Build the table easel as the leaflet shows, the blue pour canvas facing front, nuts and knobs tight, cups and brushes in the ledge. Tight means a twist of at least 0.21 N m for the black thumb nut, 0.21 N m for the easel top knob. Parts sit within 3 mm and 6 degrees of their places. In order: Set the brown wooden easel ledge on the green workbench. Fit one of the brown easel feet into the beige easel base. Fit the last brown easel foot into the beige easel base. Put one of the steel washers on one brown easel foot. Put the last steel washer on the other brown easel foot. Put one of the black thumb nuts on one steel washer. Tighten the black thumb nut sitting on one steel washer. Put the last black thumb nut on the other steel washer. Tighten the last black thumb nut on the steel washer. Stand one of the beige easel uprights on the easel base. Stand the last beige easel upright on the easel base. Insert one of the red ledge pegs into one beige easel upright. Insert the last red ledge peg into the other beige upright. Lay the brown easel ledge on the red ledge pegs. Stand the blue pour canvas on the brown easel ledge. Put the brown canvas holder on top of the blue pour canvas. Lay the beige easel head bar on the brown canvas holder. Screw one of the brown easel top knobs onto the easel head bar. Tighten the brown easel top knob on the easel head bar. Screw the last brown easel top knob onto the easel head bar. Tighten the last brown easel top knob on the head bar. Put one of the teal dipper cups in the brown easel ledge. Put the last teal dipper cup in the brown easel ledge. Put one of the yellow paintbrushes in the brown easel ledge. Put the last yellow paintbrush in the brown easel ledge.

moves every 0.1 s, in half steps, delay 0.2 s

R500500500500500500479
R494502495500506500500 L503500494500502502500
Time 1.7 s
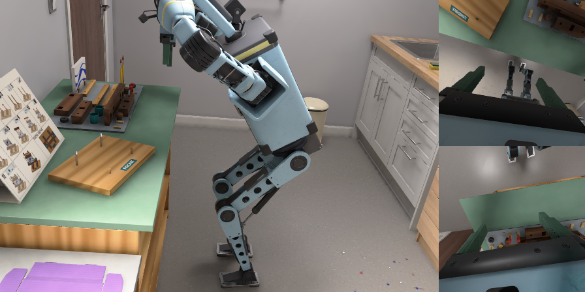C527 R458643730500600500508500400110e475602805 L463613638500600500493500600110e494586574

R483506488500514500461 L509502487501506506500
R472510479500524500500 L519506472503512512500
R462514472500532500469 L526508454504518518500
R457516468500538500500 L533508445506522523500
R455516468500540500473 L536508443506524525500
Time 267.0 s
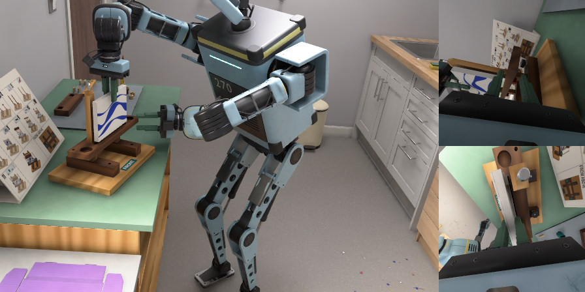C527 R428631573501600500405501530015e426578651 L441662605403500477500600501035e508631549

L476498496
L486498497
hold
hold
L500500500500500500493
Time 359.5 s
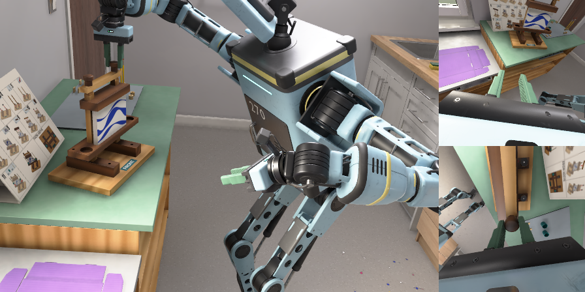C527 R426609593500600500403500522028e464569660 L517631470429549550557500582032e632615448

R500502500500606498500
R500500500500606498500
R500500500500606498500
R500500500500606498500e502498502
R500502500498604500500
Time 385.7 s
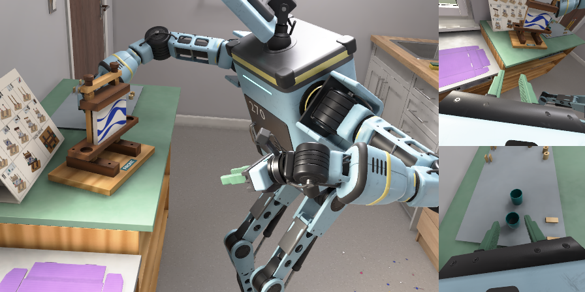C527 R392675651479564574596500528052e454603657 L517631471429549550557500582032e632614448

R500500500
R500502500
R499508504
R497514507
R498520511
R496524513
R496526515
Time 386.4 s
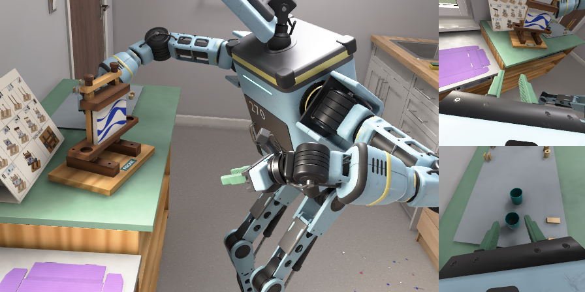C527 R391677652479564573596500528052e454604657 L517631470429549550557500582032e632614448

R496524515
R496520513e503520508
R498516511e504522510
R499510508
hold
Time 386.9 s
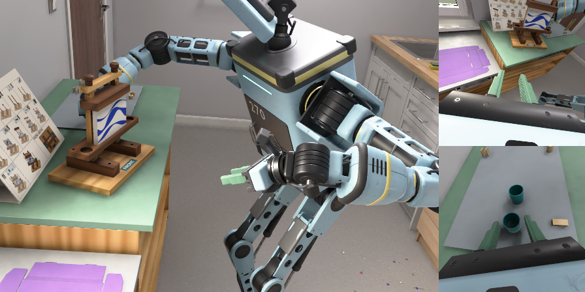C527 R390683655479564573596500528052e455609657 L517631470429549550557500582032e632615448

hold
R500500498500500502495
hold
R500500500500500500495
R500500500500500500495
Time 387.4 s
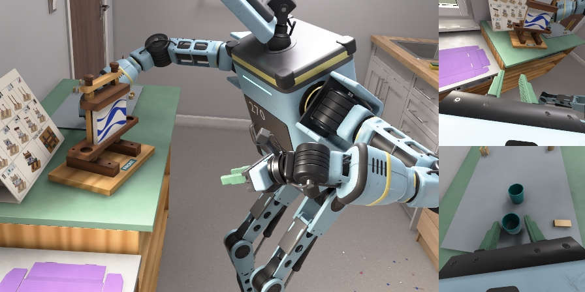C527 R390684656478564573596501528047e455610658 L517631470429549550557500582032e632615448

hold
R500500500500500500495
hold
R500500500500500500495
hold
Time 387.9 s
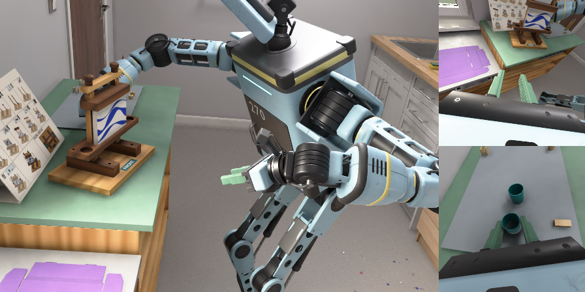C527 R390684656478564573596501528037e455610658 L517631470429549550557500582032e632615448

hold
hold
R500500500500500500495
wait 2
R500486500
R500470500
R500448500
R502434498500500498500
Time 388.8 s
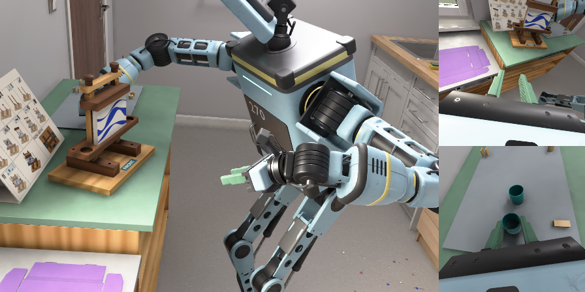C527 R390682656478564573596501528035e455610659 L517631470429549550557500582032e632615448

R501418494498496498500
R502410489498492498500
R504402487500490498500
R505396483500488498500e516448522
R505394481498486500500
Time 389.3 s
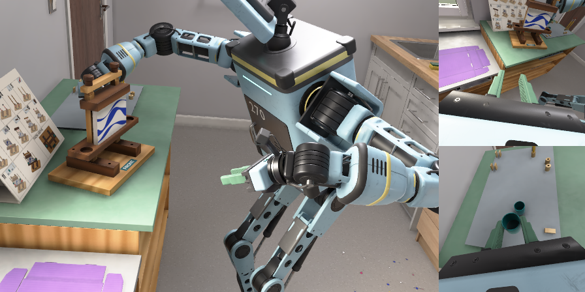C527 R390662654476565572595500532035e457601665 L517631470429549550557500582032e632615448

R505392481498486500500
R505396483498486498500
R503394483498486498500
R503394483498486498500
R503394481500486498500e514456502
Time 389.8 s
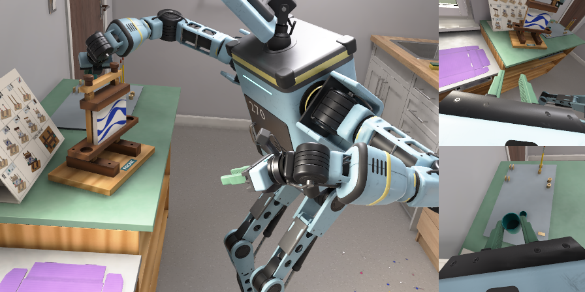C527 R392633650467567567590501544035e462589671 L517631470429549550557500582032e632615448

R506392475500486498500e513450494
R509398466498486498500
R515410447498484500500
R521430430500482500500
R528454410500482500500
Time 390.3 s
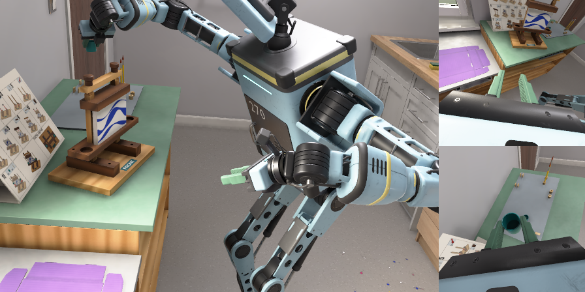C527 R394605643459568560583500556035e465578670 L517631470429549550557500582032e632614448

R532478399500484500500
R533494395500486502500e489476449
R533498395500486500500e497462444
R535498395500486500500e498464440
R535498393498486500500e495472436
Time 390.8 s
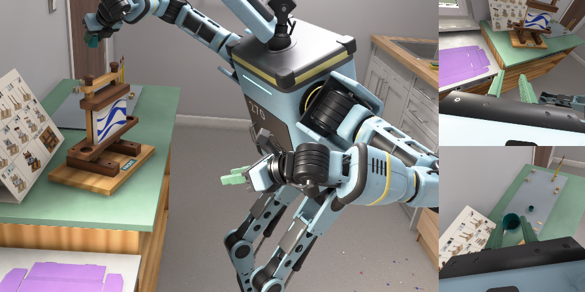C527 R402596618450568554573501568035e463570660 L517631470429550550557500582032e632615448

R533502395500486500500e501470431
R533498395500486500500e506466428
R535500395500486500500
R535498395498484502500
R535500395500484502500e511480421
